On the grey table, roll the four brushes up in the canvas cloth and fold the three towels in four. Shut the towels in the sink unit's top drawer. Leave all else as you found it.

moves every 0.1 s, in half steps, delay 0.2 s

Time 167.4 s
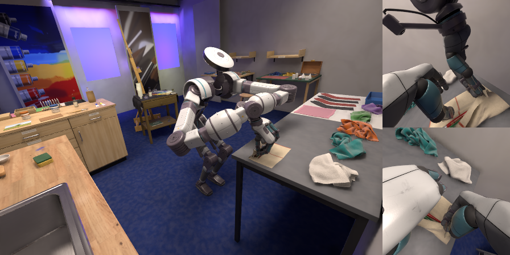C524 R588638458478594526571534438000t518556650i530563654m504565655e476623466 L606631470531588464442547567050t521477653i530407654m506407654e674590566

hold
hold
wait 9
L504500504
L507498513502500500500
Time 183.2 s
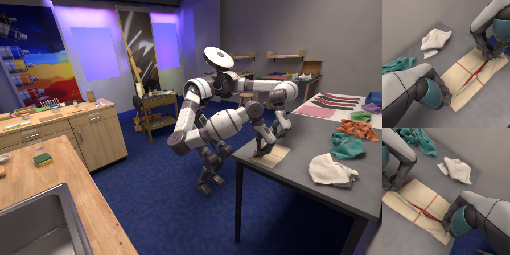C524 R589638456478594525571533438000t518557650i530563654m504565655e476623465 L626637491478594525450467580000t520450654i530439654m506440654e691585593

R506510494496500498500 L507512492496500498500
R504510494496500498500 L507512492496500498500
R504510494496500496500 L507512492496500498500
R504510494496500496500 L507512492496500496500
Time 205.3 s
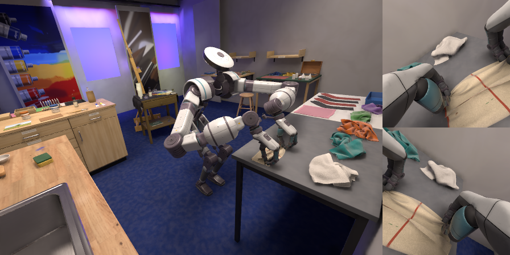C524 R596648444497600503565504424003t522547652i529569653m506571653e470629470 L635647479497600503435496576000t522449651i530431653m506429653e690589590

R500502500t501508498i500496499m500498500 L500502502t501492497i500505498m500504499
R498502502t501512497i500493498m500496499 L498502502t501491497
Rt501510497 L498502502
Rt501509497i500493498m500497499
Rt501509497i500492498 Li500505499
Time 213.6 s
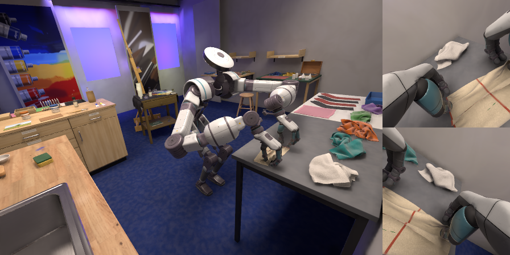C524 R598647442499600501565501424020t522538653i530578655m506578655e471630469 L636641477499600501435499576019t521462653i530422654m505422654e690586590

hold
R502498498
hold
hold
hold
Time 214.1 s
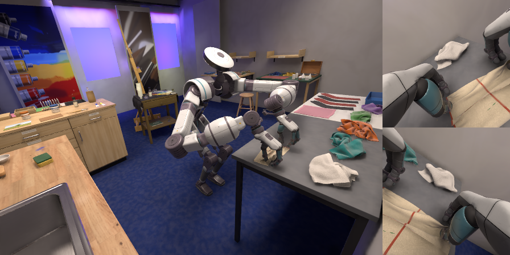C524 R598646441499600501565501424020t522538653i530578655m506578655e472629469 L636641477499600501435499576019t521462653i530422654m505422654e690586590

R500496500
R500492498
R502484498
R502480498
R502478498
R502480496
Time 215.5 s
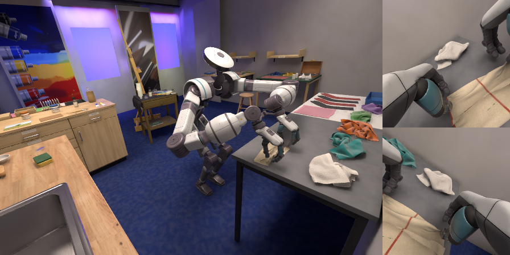C524 R599640441499600501565502424020t522538653i530578655m506578655e474627468 L636641477499600501435499576019t521462653i530422654m505422654e690586590

R493506508t500505499i500496499m500498499
R491508509t500502500i500499500m500499500
R491512509t500504499i500498499m500498499
R491518509t501508498i500495499m500497499
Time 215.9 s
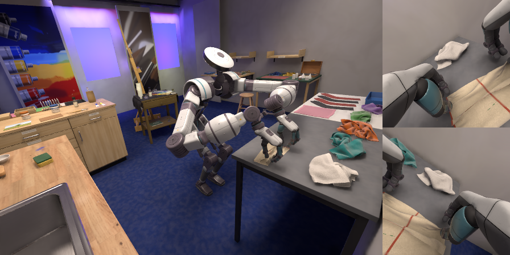C524 R598641442499600501565502424016t521540653i530575654m506577654e473628468 L636641477499600501435499576019t521462653i530422654m505422654e690586590

R494522506t501512497i500492498m500495499
R496522502i500494498m500497499
R498520500t499493502i500505501m500502501
R500518500t499489503i500507502
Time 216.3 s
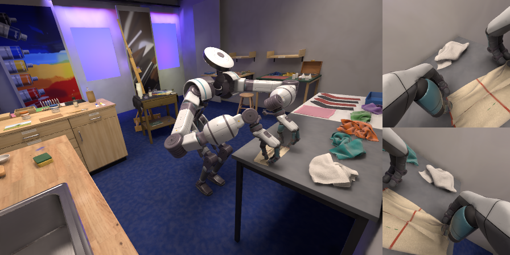C524 R596645443499600501565502424000t522550651i530569653m506572653e470629469 L636641477499600501435499576019t521462653i530422654m505422654e690586590

R500514500i500506502
R500510500t500497501i500502501
hold
hold
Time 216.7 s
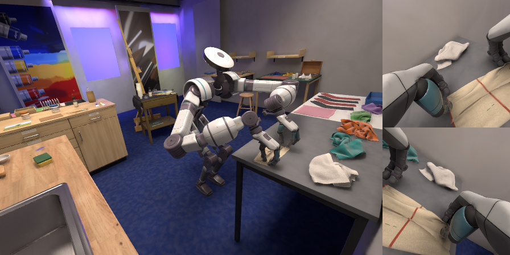C524 R596648443499600501565502424015t521540653i530576655m506575654e470630470 L636641477499600501435499576019t521462653i530422654m505422654e690586590

R502504498t500497500i500502500m500503500
R504504496t500493500i500506500m500507500
R504504494t500488499i500509500m500509500e500496498
R504504494t500484499i500512500m500511500
R504502494t500481499i500515500m500511500
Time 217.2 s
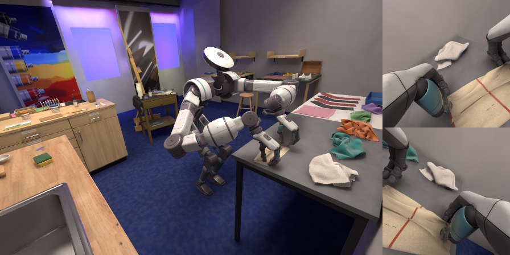C524 R597648443499600501565502424022t521537653i530579655m506580654e470630470 L636641477499600501435499576019t521462653i530422654m505422654e690586590

R506502494t500489500i500517500m500509500
R507502492t500497501i500514500
R507502492t500502501i500509500
R505502492m500502501
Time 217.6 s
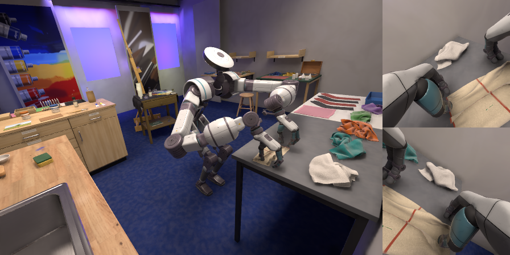C524 R598648442499600501565502424055t521519652i530596654m506592654e471630470 L636641477499600501435499576019t521462653i530422654m505422654e690586590

R504502494t500504500i500503500m500501500
R506502494t501509499i500496500m500498500
R506502494t501514499i500490500m500497500
Rt501517497i500487499m500495499
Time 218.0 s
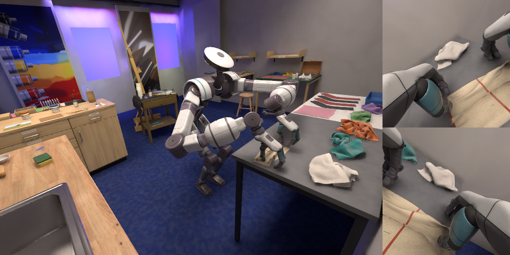C524 R599648440499600501565502424057t521520653i530602654m506593654e472630469 L636641477499600501435499576019t521462653i530422654m505422654e690586590

Rt500512498m500496499
R500502500t499489501i500500501m500504500
hold
Ri500505501
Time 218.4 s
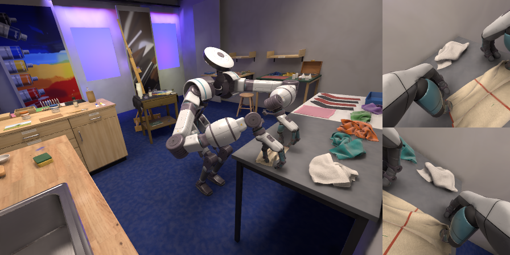C524 R599648440499600501565502424033t522537651i530591654m506589653e473630469 L636641477499600501435499576019t521462653i530422654m505422654e690586590

hold
Ri500505500
hold
Rt500504500i500497500m500497500
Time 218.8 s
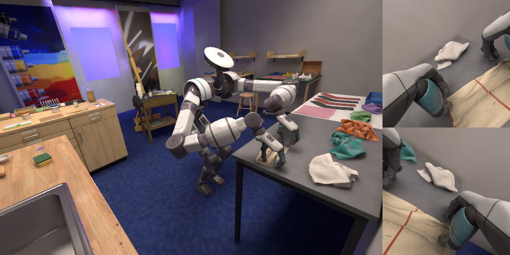C524 R599648440499600501565501424050t521523653i530592655m506594654e473630469 L636641477499600501435499576019t521462653i530422654m505422654e690586590

Rt500505500m500496500
R500502500500498500500i500495500m500496500
R500502500500496500500t500504500i500495500m500496500
R500500500498494500500i500495500m500496500
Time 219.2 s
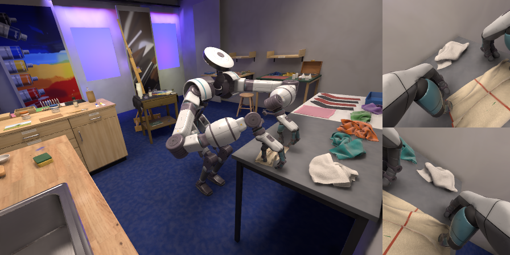C524 R599648440499600501565501424047t521525653i530593655m506592654e473630469 L636641477499600501435499576019t521462653i530422654m505422654e690586590

R500500502498494500500t500503500i500495500m500496500
R498498502500494500500t500503500i500495500m500496500
R498498502500494498500t500503500i500495500m500496500
R498498500500494498500t500504500i500495500m500496500
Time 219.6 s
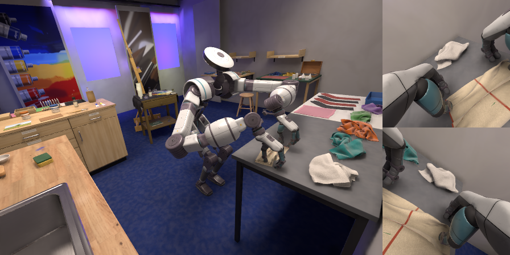C524 R599648440499600500568501427037t521529653i530586655m506586654e472630469 L636641477499600501435499576019t521462653i530422654m505422654e690586590

R498500502500494500500t500504500i500495500m500496500
R498500502498494500500t500504500i500495500m500496500
R498500504498494500500t500504500i500495500m500496500
R496500504500494500500t500504500i500495500m500496500
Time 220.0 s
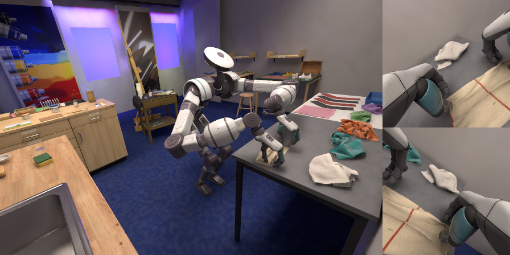C524 R599647440500600500571500430027t521533653i530580655m506581654e470629470 L636641477499600501435499576019t521462653i530422654m505422654e690586590

R496500504500494500500t500504500i500495500m500496501
Rt500504500i500495500m500496501
R500500502500498500500t500504500i500494500m500495500
R500500502502498500500t500504500i500494500m500494500
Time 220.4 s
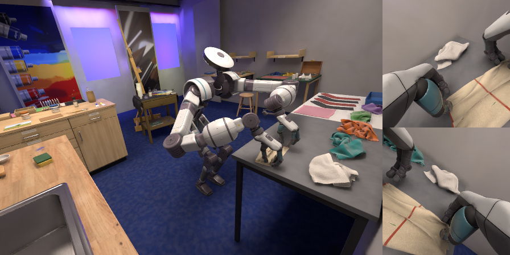C524 R598647441500600500574500433018t522537653i530574655m506576654e469629470 L636641477499600501435499576019t521462653i530422654m505422654e690586590

Rt500504500i500494500m500494500
Rt500504500i500494500m500495500
Rt499504500i500494499m500494499
Rt499505500i500495499m500494500
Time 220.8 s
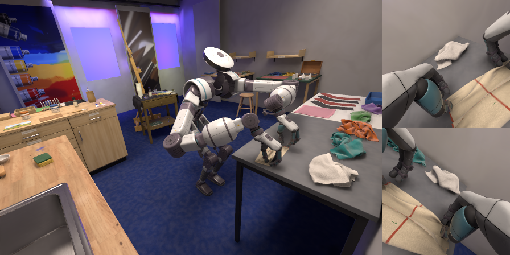C524 R598647441500600500575500434006t522542653i530567655m506570655e469629470 L636641477499600501435499576019t521462653i530422654m505422654e690586590

R500498500t500505500i500497499m500495500
R500496500t500506500m500496500
R500494500t500507500
R500492500t500504499
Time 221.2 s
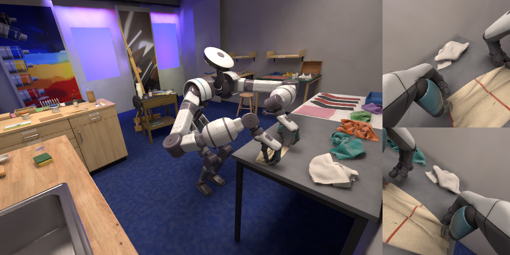C524 R598647441500600500575500434000t521545654i530563655m506563655e469629470 L636641477499600501435499576019t521462653i530422654m505422654e690586590

R500488500t501511496i499491497m500496498
R500484500t502517494i499487495m500494497
R500484500t503521493i499485495m500494497
R500484502
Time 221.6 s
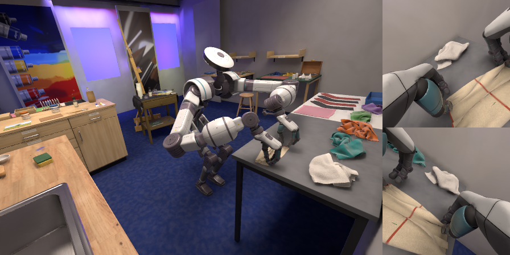C524 R598645441500600500575500434000t520547654i530564655m506561655e469628469 L636641477499600501435499576019t521462653i530422654m505422654e690586590

R498486502498500498500
R498490502496500498500
R496496502496500498500
R498498504496500496500
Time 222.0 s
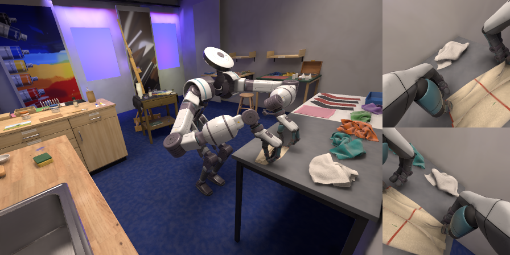C524 R598642441500600500575500434000t521547654i530563655m506559654e469627469 L636641477499600501435499576019t521462653i530422654m505422654e690586590

R496498504494500496500
R496500504494500496500
R496500504496500496500
R496500504496500496500
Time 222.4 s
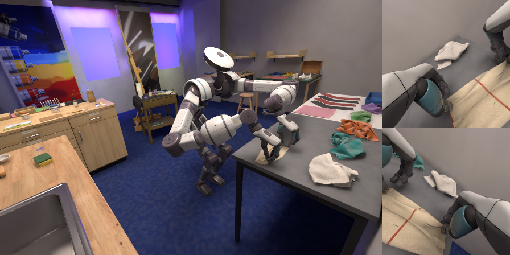C524 R597641442503600496575495434000t521547654i530562655m506559654e467627470 L636641477499600501435499576019t521462653i530422654m505422654e690586590

R496498506494500496500
R494500506494500496500
R494500506496500496500
R494500504496500496500
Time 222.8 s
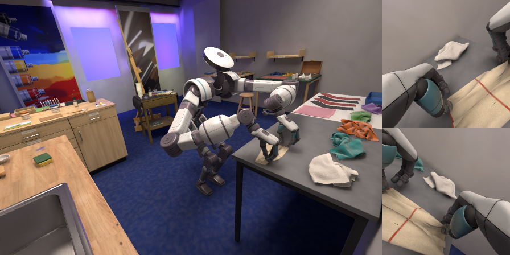C524 R597641442506600493575491434000t521547654i530562655m506559654e464627471 L636641477499600501435498576019t521462653i530422654m505422654e690586590

R496500504
R496502504498500498500
hold
hold
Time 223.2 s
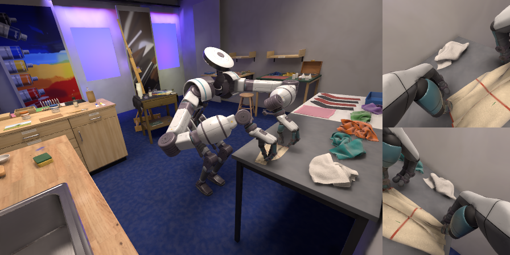C524 R595641443509599490574487434000t521547654i530562655m506559654e461627472 L636641477499600501435499576019t521462653i530422654m505422654e690586590

hold
L500502500t500499500
L500502500500498500500t500496499i500503499m500501499
L500504500500496500500t500499500i500501500m500501500
L500506500500494500500t500498500i500501500
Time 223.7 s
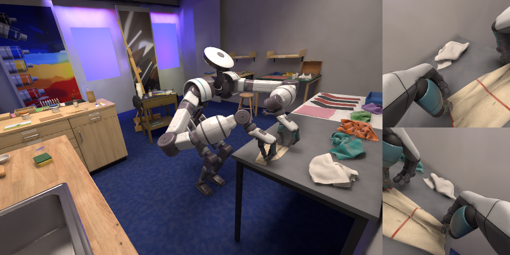C524 R595642444509599490574486435000t521547654i530562655m506559654e460627472 L636641477499600501435499576019t521462653i530422654m505422654e690586590

L500510500502494500500t501494499i500503499m501501500
L500514500502492500500t501490497i500506498m501503499
L500516500500494500500t500503501i500499501m500500501
L502518500500496500500m500499501
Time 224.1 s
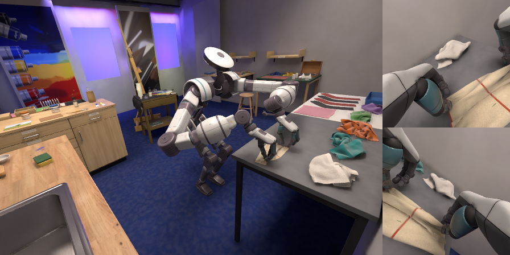C524 R595641444509599490574486435000t521547654i530562655m506559654e460627472 L636642477499600501432498574014t522458653i530425654m506423654e689586589

L502518500e500504500
L500516500e500502500
L500512500e500502500
L500508500
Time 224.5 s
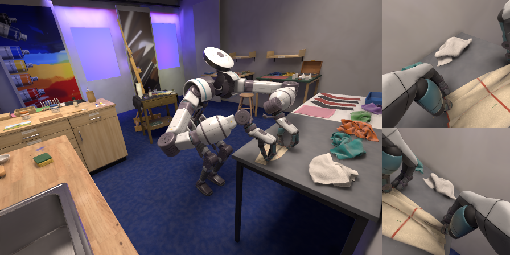C524 R595642444509599490574486435000t521547654i530562655m506559654e460627472 L636646477498600502430498571016t521460653i530424655m506423655e689588588

L500506500
Li500499500
hold
Li501498500
Lt500497500i501501500m500502500
L498506502t500494500i500504500m500505500
L496506504t500494500m500505500
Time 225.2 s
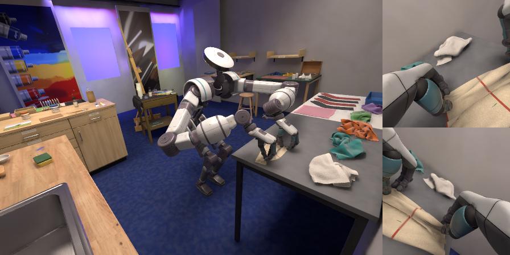C524 R595641444509599490574486435000t521547654i530562655m506559654e460627472 L636647477499600501430498571017t521461654i530424654m506423655e689589588

L496506506t500494500i500505500m500505500
L493506508504500502500t500494500i500507500m500505500
L493508508t500495500i500508499m500505500
L494508506t500494500i500510499m500506500
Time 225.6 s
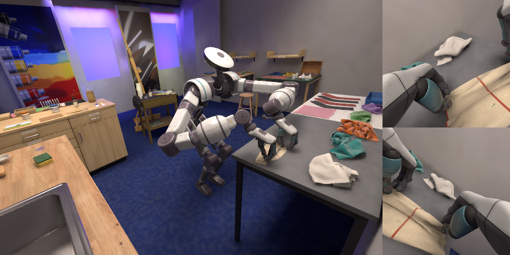C524 R595641444509599490574486435000t521547654i530562655m506559654e460627472 L636647477499600501430499571008t522455654i530424655m506429655e689589588

L494508506t500494500i500509499m500506500
L493508508504502502500t500494500i500510499m500506500
Lt500497499i500507498m500502499
Lt501489496i499511496m500504498
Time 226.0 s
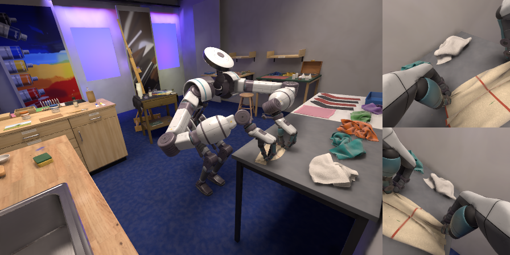C524 R595641444509599490574486435000t521547654i530562655m506559654e460627472 L635647479498600502429497571000t522448654i530431656m506436655e689589588

Lt501483494i499514495m500506497
Lt502481493i499515494m500507497
hold
hold
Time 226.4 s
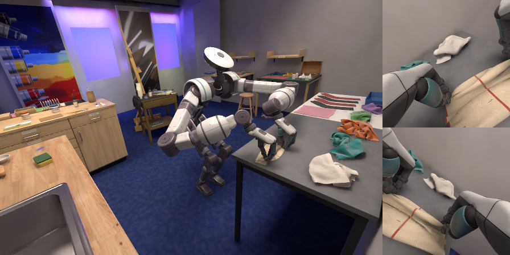C524 R595641444509599490574486435000t521547654i530562655m506559654e460627472 L635647479497600503430496571000t520446653i530435656m506439654e689589588

Li498514495
hold
hold
hold
hold
